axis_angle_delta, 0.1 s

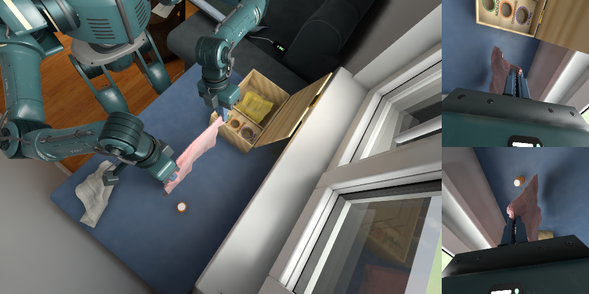R 586 -161 1030, 35 16 -92, -92 -15 -38, 4. L 535 68 1026, 37 5 -93, 90 20 38, 3. Base. Camera 693 -198 1576, -15 33 -93, 64 75 17

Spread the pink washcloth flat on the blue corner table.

right position: 0.2 -0.1 -1.7; rotation: -0.94 -0.28 0.21 4.6; gripper: 0.0
left position: 0.0 0.5 -1.5; rotation: 0.93 0.20 0.32 1.6; gripper: 0.0
base: 0.0 0.0 0.0
